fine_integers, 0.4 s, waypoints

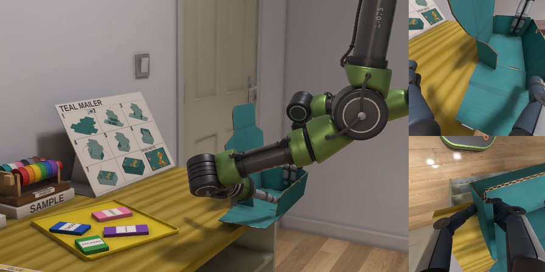R 435 -143 32, 3 32 -95, -12 94 31, 4, tips 0 -6 144, 12 14 145, -12 16 145. L 438 164 73, 50 -75 -42, -86 -50 -14, 126, tips 0 99 130, 12 -100 130, -12 -100 130. Base. Camera -248 1217 478, 59 -78 -20, -80 -60 1
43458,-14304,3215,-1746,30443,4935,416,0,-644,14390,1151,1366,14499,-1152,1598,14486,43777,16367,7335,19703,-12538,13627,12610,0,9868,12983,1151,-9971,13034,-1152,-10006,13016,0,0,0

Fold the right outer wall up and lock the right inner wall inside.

43520,-14142,3282,-1773,30842,3261,0,0,654,13804,1152,289,14055,-1151,-394,13565,43802,16368,7336,19705,-12548,13628,12610,0,10058,12765,1151,-10049,13005,-1151,-10036,12992,0,2,0
